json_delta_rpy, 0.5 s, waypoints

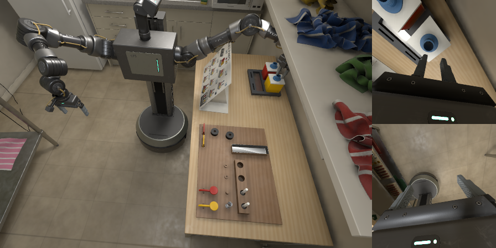R 510 -304 153, 0 0 -100, 0 -100 0, 110. L 82 848 170, 0 0 -100, 78 62 0, 33. Base. Camera 1030 333 949, -54 -4 -84, -11 99 2

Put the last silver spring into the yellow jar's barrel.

{"right": {"position": {"x": 0.2, "y": 3.2, "z": 1.0}, "rotation": {"roll": -0.2, "pitch": 0.0, "yaw": 0.0}}, "left": {"position": {"x": -3.5, "y": 2.3, "z": -2.0}, "rotation": {"roll": -0.1, "pitch": -0.1, "yaw": 0.0}}, "base": {"forward": 62.2, "left": -0.7, "turn_left": -0.6}}
